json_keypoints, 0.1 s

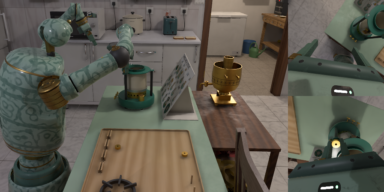R 526 54 235, 0 0 -100, -7 100 0, 24. L 415 342 346, 42 0 -91, -1 -100 0, 110. Base. Camera 75 -1283 705, 36 84 -41, 92 -39 1
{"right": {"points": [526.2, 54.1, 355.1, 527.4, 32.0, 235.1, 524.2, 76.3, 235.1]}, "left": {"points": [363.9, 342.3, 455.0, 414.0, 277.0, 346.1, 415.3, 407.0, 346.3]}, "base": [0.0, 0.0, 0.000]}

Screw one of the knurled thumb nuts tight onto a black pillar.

{"right": {"points": [526.9, 54.2, 355.5, 522.7, 45.1, 235.5, 530.1, 63.7, 235.5]}, "left": {"points": [364.2, 342.3, 454.8, 414.2, 277.0, 345.9, 415.5, 407.0, 346.2]}, "base": [-0.1, -0.2, 0.000]}
